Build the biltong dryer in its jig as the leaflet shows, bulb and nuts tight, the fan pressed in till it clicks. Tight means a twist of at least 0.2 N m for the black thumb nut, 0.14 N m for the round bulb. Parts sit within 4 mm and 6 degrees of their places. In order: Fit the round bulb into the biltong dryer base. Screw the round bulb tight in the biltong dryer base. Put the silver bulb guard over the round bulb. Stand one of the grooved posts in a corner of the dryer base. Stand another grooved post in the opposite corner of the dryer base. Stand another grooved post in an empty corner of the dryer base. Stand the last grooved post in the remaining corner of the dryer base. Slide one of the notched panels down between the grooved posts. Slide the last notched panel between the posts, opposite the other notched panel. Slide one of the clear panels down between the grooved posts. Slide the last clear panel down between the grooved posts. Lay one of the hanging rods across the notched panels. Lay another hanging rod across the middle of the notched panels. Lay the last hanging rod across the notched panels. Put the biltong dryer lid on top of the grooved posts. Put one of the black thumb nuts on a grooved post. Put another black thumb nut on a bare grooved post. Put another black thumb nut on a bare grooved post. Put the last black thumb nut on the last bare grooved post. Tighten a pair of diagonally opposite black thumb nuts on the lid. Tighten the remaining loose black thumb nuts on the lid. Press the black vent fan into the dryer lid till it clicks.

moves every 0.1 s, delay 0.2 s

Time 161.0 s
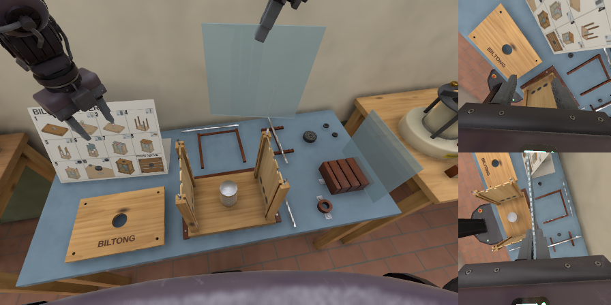C554 R509551358466594501502500600004e572497290 L418594339500600500552500585058e389509271 E496554

R471499477500491500500
R484498487500495501500
hold
hold
hold
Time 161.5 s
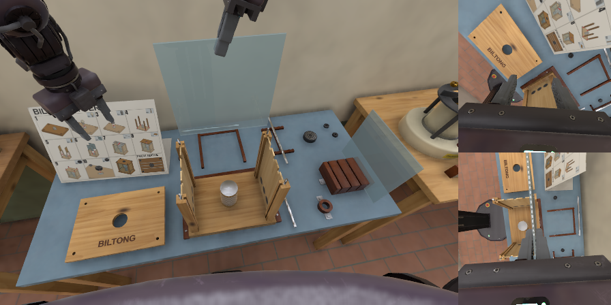C554 R493551348466594495486500599004e568496291 L419594339500600500552500585058e390509271 E496554

hold
hold
R502499498
R503499498
hold
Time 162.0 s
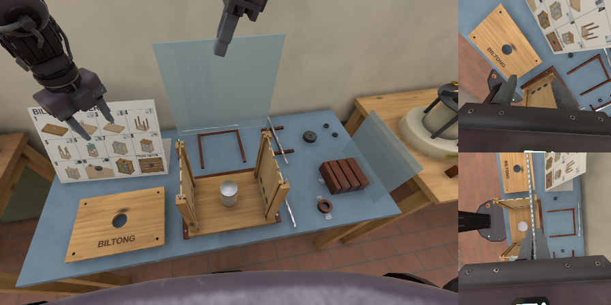C554 R493551347466594495486500599004e568496291 L418594339500600500552500585058e389509271 E496554

hold
hold
hold
R501502498
R501507498
R501515498
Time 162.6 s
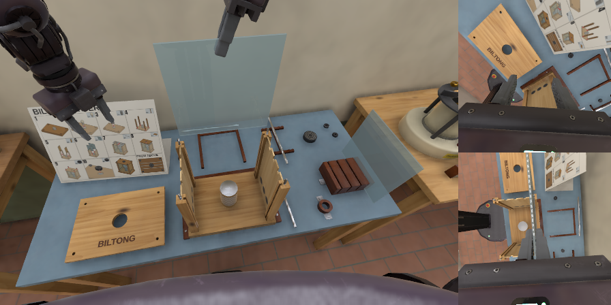C554 R494551347466594495486500599004e569496291 L418594339500600500552500585058e389509271 E496554

R502521498
R502517498
R502509498
R501506498
R501505498
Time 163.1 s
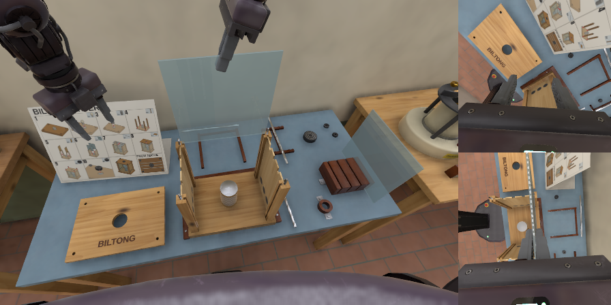C554 R494559347466594495486500599004e572500294 L418594339500600500552500585058e389509271 E496554

hold
hold
hold
hold
R501513498
R501529498
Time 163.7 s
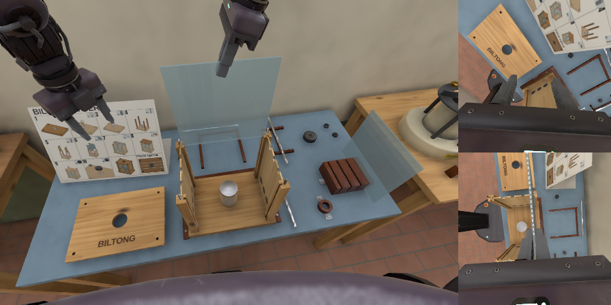C554 R494562347466594495486500599004e573501294 L418594339500600500552500585058e389509271 E496554

R502537499
R502538499
R502539498
R501538498
R501537498
